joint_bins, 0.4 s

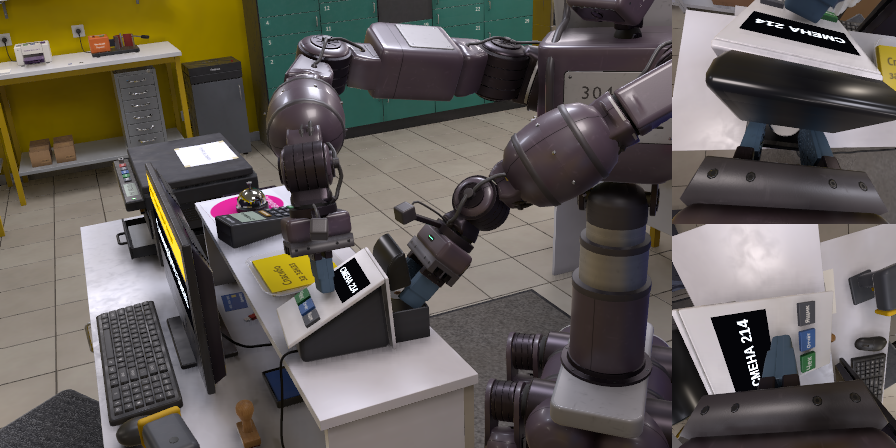R joints 88 69 -93 79 -72 60 -18, 696 -351 99, 20 17 -97, 67 -74 1, 0. L joints 109 9 -111 73 70 -21 62, 620 -250 63, 43 -56 -71, -79 -61 0, 41. Torso joints 275. Camera 1548 104 585, -83 -42 -38, -42 91 -8

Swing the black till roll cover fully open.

129 128 128 130 127 128 130 0 127 130 129 131 122 128 131 95 128
